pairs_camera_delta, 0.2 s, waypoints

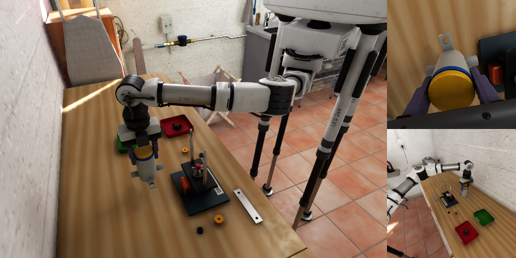R -149 85 720, 2 81 59, 92 -24 30, 58. Base. Camera 1561, -2 -80 -60

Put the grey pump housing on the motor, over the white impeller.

position x=+0 y=-46 z=-34 rotation rx=+0.0 ry=+0.1 rz=+0.0 grip=-10 | base forward=+0 left=+0 turn_left=+0.0
